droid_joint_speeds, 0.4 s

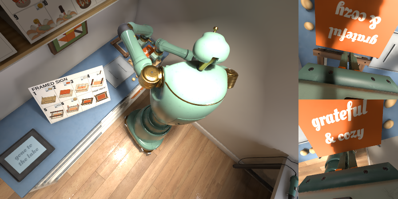R joints 59 -2 -75 81 91 -119 75, 411 70 853, 1 0 -100, 65 -76 0, 6. L joints 98 24 -124 80 116 -67 -67, 523 165 855, 0 -1 -100, -65 76 0, 6. Torso joints 347. Base. Camera -348 482 1986, 34 -27 -90, -11 -96 24

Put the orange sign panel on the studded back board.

[-0.10, -0.03, -0.04, -0.11, -0.17, 0.15, -0.11, 0.93, -0.14, -0.03, 0.00, -0.08, -0.10, 0.08, -0.04, 0.93, 0.000, 0.000, 0.000, 0.000]
